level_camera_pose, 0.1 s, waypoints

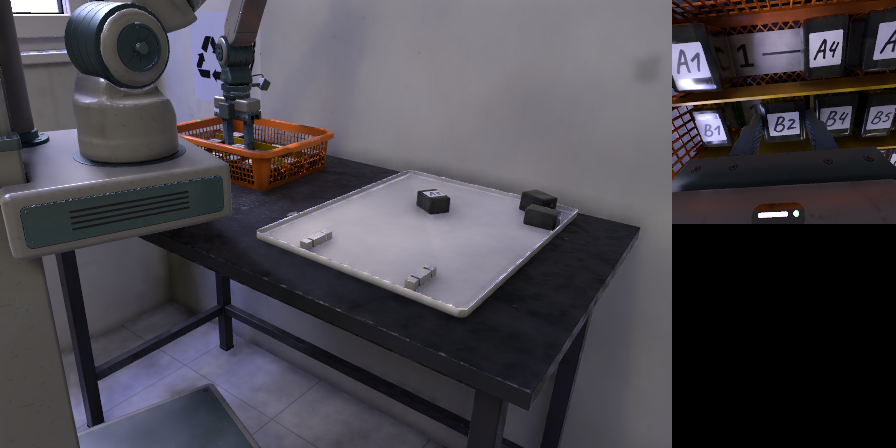R -227 336 1284, 0 100 0, 82 0 -57, 52. Base. Camera 379, 1 38 92, 100 -3 0
R443584571500600500582500443052 B500500500

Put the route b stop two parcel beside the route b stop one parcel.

R437584576500600500582500442048
